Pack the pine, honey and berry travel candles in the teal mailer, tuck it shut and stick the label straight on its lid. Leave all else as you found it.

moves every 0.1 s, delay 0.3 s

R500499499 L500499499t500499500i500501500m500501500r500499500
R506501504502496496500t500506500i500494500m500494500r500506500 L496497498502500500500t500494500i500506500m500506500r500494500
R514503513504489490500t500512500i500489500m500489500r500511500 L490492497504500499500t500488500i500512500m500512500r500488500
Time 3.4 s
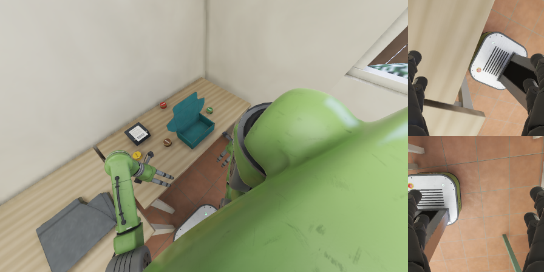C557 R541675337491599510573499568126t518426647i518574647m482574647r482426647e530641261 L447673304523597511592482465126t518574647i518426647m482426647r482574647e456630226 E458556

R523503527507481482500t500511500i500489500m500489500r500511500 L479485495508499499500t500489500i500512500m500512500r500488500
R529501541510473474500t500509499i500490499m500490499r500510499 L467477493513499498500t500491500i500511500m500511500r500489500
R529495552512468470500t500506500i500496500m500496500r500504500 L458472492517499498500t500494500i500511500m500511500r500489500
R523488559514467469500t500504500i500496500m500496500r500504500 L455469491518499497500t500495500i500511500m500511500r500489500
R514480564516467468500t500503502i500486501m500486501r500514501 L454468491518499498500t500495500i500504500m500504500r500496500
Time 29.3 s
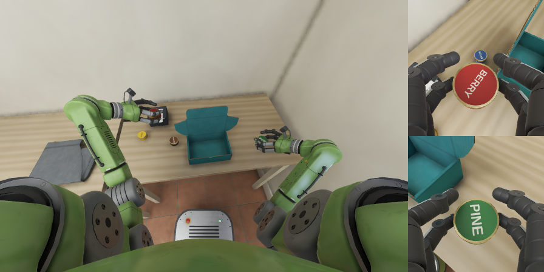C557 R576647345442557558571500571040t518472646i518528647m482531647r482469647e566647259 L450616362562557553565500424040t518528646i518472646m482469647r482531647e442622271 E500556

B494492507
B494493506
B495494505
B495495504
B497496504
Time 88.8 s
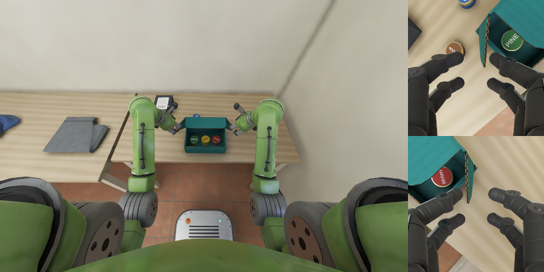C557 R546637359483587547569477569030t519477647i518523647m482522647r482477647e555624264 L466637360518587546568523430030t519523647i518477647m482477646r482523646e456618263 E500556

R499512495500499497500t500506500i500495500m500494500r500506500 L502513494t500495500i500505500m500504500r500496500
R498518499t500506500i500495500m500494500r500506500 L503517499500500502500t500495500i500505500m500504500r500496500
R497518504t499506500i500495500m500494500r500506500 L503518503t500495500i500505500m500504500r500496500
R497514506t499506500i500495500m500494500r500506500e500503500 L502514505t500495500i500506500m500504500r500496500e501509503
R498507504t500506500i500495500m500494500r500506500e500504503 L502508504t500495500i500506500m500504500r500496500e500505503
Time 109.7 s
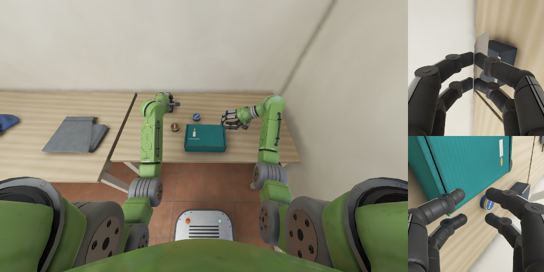C557 R534649372427567514435426513024t518480647i518520646m482520647r482480647e564627290 L454636401499553585501585447000t518503645i518492646m482492646r482503645e456629275 E500556

L545501462500501500500
L545502461
L545502461
L544501462500501499500
L544501462
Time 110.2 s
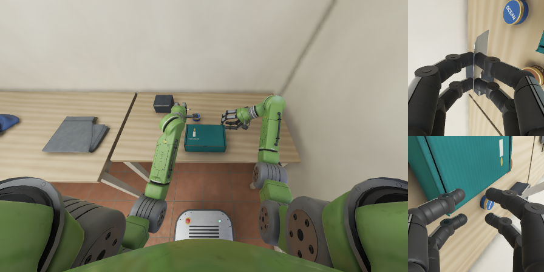C557 R534649372427567514435426513024t518480647i518520646m482520647r482480647e564626290 L477636382499553585500585447000t518504645i518492646m482492646r482503645e460633259 E500556

L543501463499502500500
L540501466
L531501474500501500500
L520501482
L509501491i500520489m500520489r500487494
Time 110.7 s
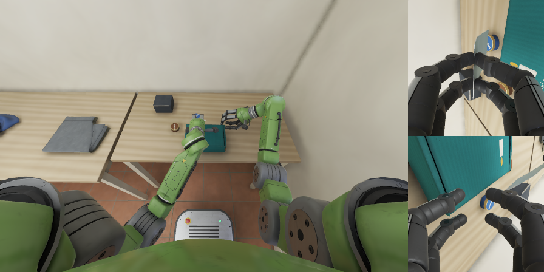C557 R534649372427567514435426513024t518480647i518520646m482520647r482480647e564626290 L499637363501553585499585447000t518504645i518492646m482492646r482503645e459633250 E500556

L503500496
hold
hold
hold
hold
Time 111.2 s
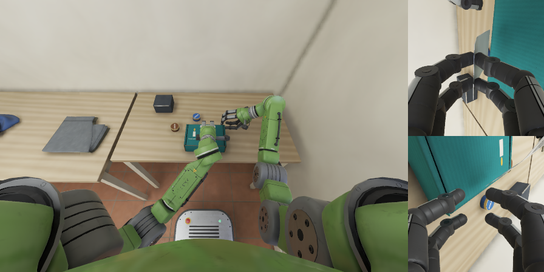C557 R534649372427567514435426513024t518480647i518520646m482520647r482480647e564626290 L509637355501553585499585447000t518504645i518493646m482493646r482504645e460633249 E500556

hold
L498500499
hold
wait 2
L500503499
L500508499
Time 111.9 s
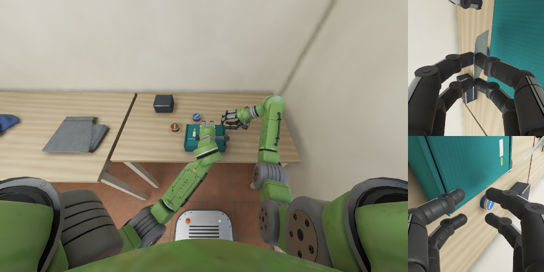C557 R534649372427567514435426513024t518480647i518520646m482520647r482480647e564626290 L509637355501553585499585447000t518504645i518493646m482493646r482504645e459633249 E500556

L499515499
L499521499499500500500
L499525498498500500500
R498499499 L499526496498500500500
R493499499 L499525495497500500500
R485499499 L500523494
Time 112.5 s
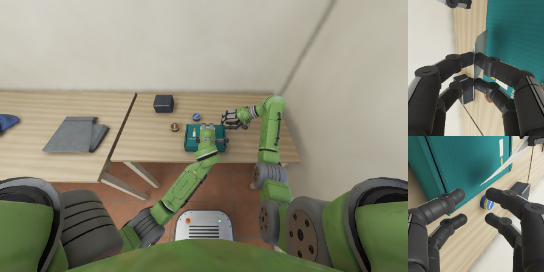C557 R534649372427567514435426513024t518480647i518520646m482520647r482480647e564626290 L509643355501553585499585447000t518504645i518493646m482493646r482504645e458634248 E500556

R473500499 L500517495498500500500
R463501500 L499512496
R457501500 L499505498
R456502500
R463506500
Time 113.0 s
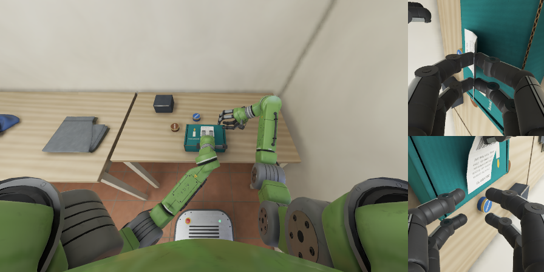C557 R530649372427567514435426513024t518480647i518520646m482520647r482480647e562627290 L509655353501557582499583444000t518504645i518493646m482493646r482504645e457636246 E500556

R472511499501500500500
R485516499
R495519499
R501518499 Lt500492496i500521488m500521488r500488494
R503515498
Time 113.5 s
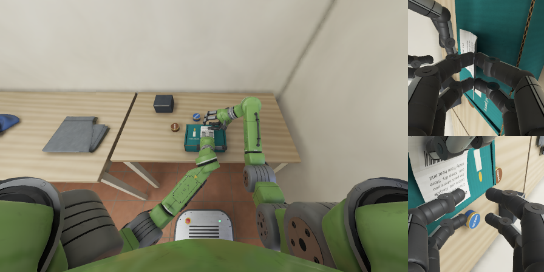C557 R510651373427567514434426513024t518480647i518520646m482520647r482480647e555629289 L509657353501557582499582443000t518504645i518493646m482493646r482504645e457636246 E500556

R503510498
R502509498
Rr500492502
Rt500494502r500490503
Rt500493502r500488503
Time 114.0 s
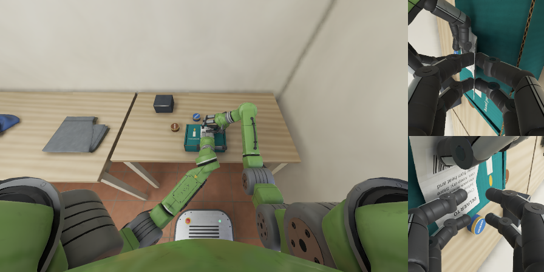C557 R508659373427567515434426512021t518483646i518520646m482520647r482485645e554631288 L509657353501557582499582443000t518504645i518493646m482493646r482504645e457636246 E500556

Rt500492502r500486503
R500507498t500491503r500485504 Lt500494497i500515492m500515492r500490496
Rt500491503r500484504 Lt500498499i500505498m500505498r500497499
Rt500490503r500483504 Lt500501500i500499500m500499500r500501500
Rt500490503r500482503 Lt500501500m500499500r500501500
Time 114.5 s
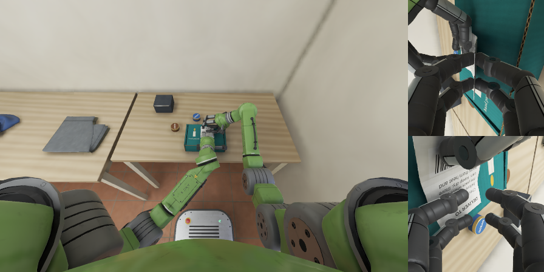C557 R508659373427567515434426512019t518484645i518520646m482520647r482487645e554631288 L509657353501557582499582443000t518504645i518493646m482493646r482504645e457636247 E500556

Rt500489503r500481503 Lt500502500i500498500m500498500r500502500
Rr500481503 Lt500502500i500497500m500497500
Rt500489503r500480503 Lt500506499i500494500m500494500r500506499
Rr500480503 Lt500513499i500489500m500488500r500513499
Rt500489503r500479503 Lt500516499i500489500m500488500r500517499
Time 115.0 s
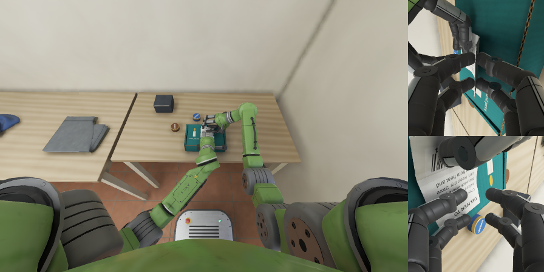C557 R508659373427567515434426512021t518482646i518520646m482520647r482485646e555631288 L509657354501557582499582443000t518507646i518492646m482492646r482507646e457636247 E500556

Lt500514500r500516500
Rr500478502 Lt500509500r500511500
Rt500489502 Lt500504500i500501500m500501500r500505500
Rr500478502 Lt500494499i500508498m500508498r500494499
Rr500478502 Lt500487497i500515495m500515495r500485496
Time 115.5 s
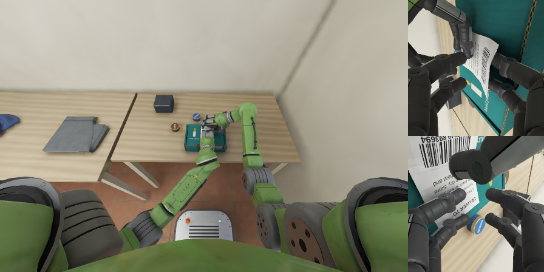C557 R508659373427567515434426512023t519481647i518520646m482520647r482483646e555631288 L509657354501557582499582443029t518525646i518480646m482479646r482522646e457636247 E500556

Rr500478503 L500501498t500483496i500519493m500519493r500480494
Rr500478502 Lt500490497i500512495m500512495r500485494
Rr500478502 Lt500496500i500504500m500504500r500492498
Rr500478502 Li500498503m500498503r500498500
Lt500502502i500496504m500496504r500501502
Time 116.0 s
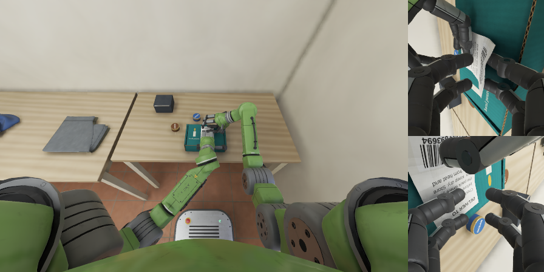C557 R508658374427567515434426512024t519480646i518520646m482520647r482482646e555631289 L509657354501557582499582443009t518517644i518492642m482491642r482514644e457636247 E500556

Li500495503m500496503r500502502
Rr500478502 Lt500502501r500502501
Lt500501501i500497502m500498502
Lm500498501r500502500
Rt499491502r500478503 Lt500506501i500488501m500489501r500510501
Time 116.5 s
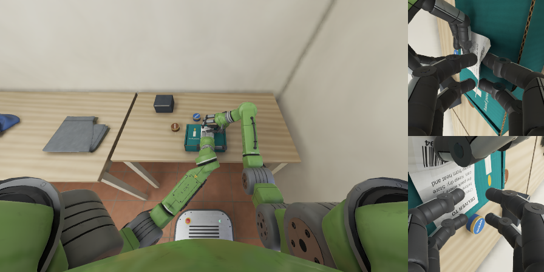C557 R508658374427567515434426512024t519479647i518520646m482520647r482481646e555631289 L509657354501557582499582443006t518515645i518493644m482492644r482511645e457636247 E500556

Rt499492502 Lt500507501i500487501m500488501r500512501
Lr500512501
Rr500478502 Lr500508500
Rt500493502
L500501498
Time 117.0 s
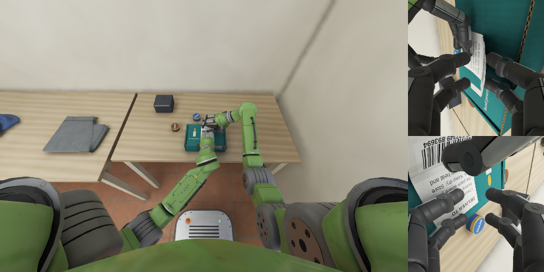C557 R508658374427567516434426512025t518479647i518520646m482520647r482480647e555631289 L509657354501557582499582443022t518520646i518483646m482483646r482520646e457636247 E500556

Rt500494502 L500500495
L500499490
Rt500494502 L500497485r500503500
R502509498t500494502 L500494483499500500500r500502499
R500507497t500495501 L499492486498500500500r500501499
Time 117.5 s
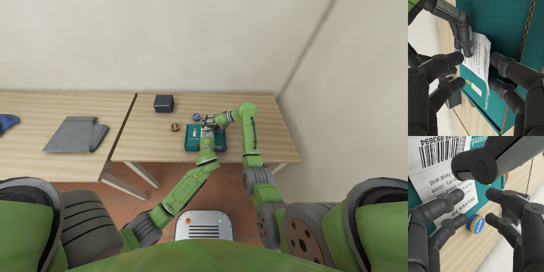C557 R508658374427567515434426512025t518479647i518520646m482520647r482480647e555631288 L509656353501557582499582443029t518523647i518477647m482478647r482524647e457636247 E500556

R501503498 L499491494496500500500r500498499
R504497498498499501500 L501493505495500500500r500496500
R515493500498498501500t500498500r500482501 L502493513495499500500
R529492501499497501500t500503499r500486501 L502493517496499501500
R537496502500496500500t500505499r500491501 L502494522497500500500
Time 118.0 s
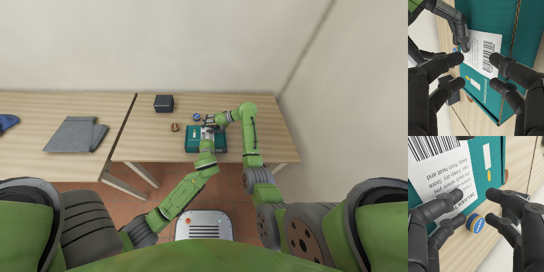C557 R508658374428567516434426512026t518477647i518520646m482520647r482478647e555631289 L509654348502558581499581442030t518523647i518477647m482478647r482527647e455635245 E500556

R537502502500496500500r500498501 L501497528
R528508502500497500500r500502500 L500499533499500500500
R517512501499498500500t500501500r500504500 L500502536
R508512500r500502500 L500504538
R504510499r500498501 L501508537
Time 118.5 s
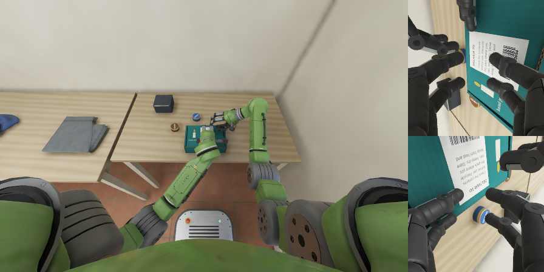C557 R521655374427567511434426509025t518479647i518520646m482520647r482466649e559628292 L509651357501564577499577436030t518523647i518477647m482478647r482523647e461634252 E500556

R501508499r500494501 L501511531
L500514522
R499506499r500489502 L500514511
Rt500499500r500488503 L500511500
Rr500486503 L499507490
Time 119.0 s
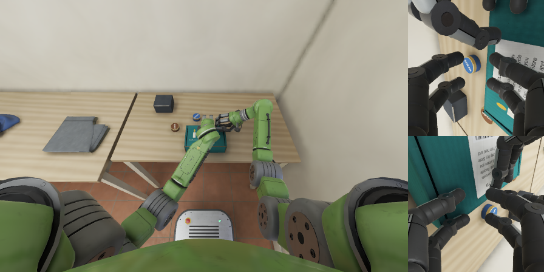C557 R526659375427567510433426508024t518480647i518520646m482520647r482484646e561627293 L509654375501565576499576435030t518523647i518477647m482478647r482523647e468632265 E500556

Rr500485503 L499506482
L499506477r500506501
Rr500484503 L499505474r500507501
Rt500498500r500483503 L499505472r500509501
Rr500482503 L498505472t500503501r500510502
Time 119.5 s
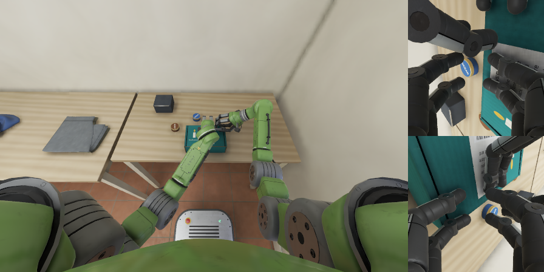C557 R526659375427567510433426508023t518481646i518520646m482520647r482485646e561627293 L509658376501564577499577436028t518521646i518477647m482478647r482517646e468633264 E500556

Rr500481503 L498505472r500511502
Rr500480503 L498505472t500504501r500512502
R499505500t500499501r500480503 L499504474r500513502
R499504500r500480503 L499502477r500514502
R498500500r500480503 L499498483
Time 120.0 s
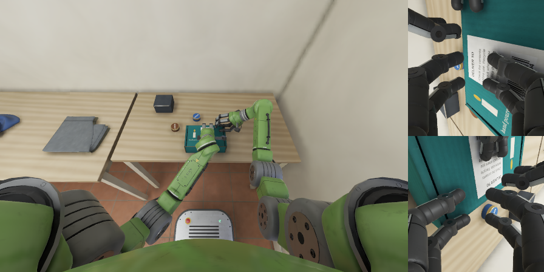C557 R526659375427567510433426508024t518480646i518520646m482520647r482484646e561627294 L509658363501564577499577436028t518521646i518477647m482478647r482517645e463635255 E500556

R498495500r500480503 L499491490r500512502
R498490499t500501500r500482502 L500486495t500499500
R499488499r500487501 L501485497
R499489498r500492500 L500489498r500495499
Rr500506499 L499494498r500492499
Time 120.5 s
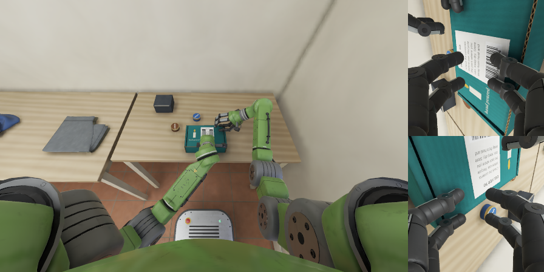C557 R525657375427567509433426508025t518479647i518520646m482520647r482476648e561627294 L509657353501565576499576435031t518524647i518477647m482478647r482526647e459634249 E500556

R499497499r500514498 Lr500492499
Rr500514498
Rr500510499
Rr500505499
R500498499t500498500i500503500m500503500r500500499 L500499499t500502500i500498500m500497500r500502500
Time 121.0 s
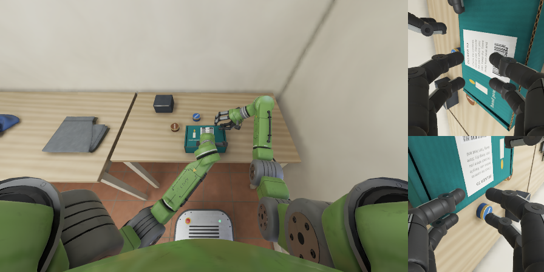C557 R525654374426567509433426508024t518480647i518520646m482520647r482470648e561626293 L509652352501565576499576435030t518523647i518477647m482478647r482525647e459634249 E500556

R500493498t500492500i500509500m500509500r500493500 L497493498t500508500i500492500m500491500r500507500
R502488498501501500500t500487500i500514500m500514500r500487500 L493486497t500513500i500487500m500486500r500513500
R509481498501503500500t500485499i500516500m500516499r500484500 L481480495t500512500i500487500m500487500r500513500
R517477498500505500500i500511500m500511500 L469476492
R526475498500508500500 L458476489
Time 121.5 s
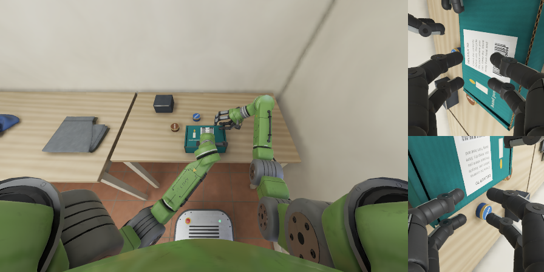C557 R525653374426567509434426509029t518477647i518522647m482522647r482478646e561626293 L508652352501565576499576436035t518526647i518475647m482475647r482526647e459633249 E500556

R533478497500510500500t500498500 L452477488
R535481496500511500500m500501500 L450479487
R533483497500511500500 L455480488
R526486498500508500500 L465485491
R517491499500505500500 L476490494
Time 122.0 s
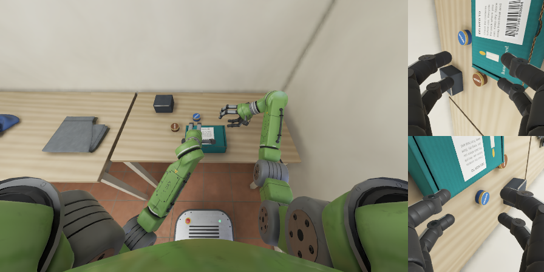C557 R536642374428567518435426515059t518462646i518537647m482537647r482462646e565624291 L492640348502565576499576435059t518538647i518463647m482462647r482538647e453631240 E500556

R508496500 L488495497
R502498500500501500500
R500499499 L499500500
hold
hold
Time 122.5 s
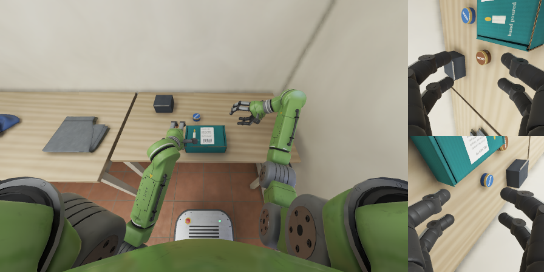C557 R547636374431567527437426523060t518462646i518538647m482538647r482462646e569622289 L476634344502565576499576435059t518538647i518462647m482462647r482538647e451629232 E500556

hold
hold
hold
hold
hold
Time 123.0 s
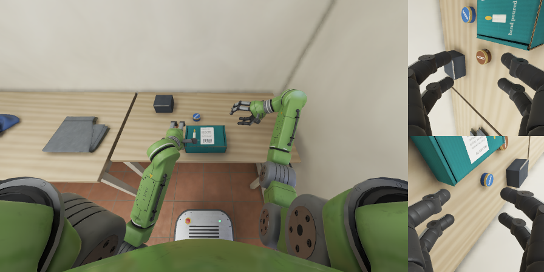C557 R548636374431567527438426524060t518462646i518538647m482538647r482462646e569622289 L476634344501564576499576436059t518538647i518462647m482462647r482538647e451629232 E500556

hold
hold
hold
hold
hold
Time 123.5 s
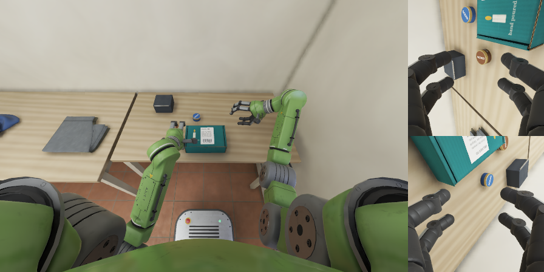C557 R548636374431567527438426524060t518462646i518538647m482538647r482462646e569622289 L476634344501565576499576436059t518538647i518462647m482462647r482538647e451629232 E500556

done
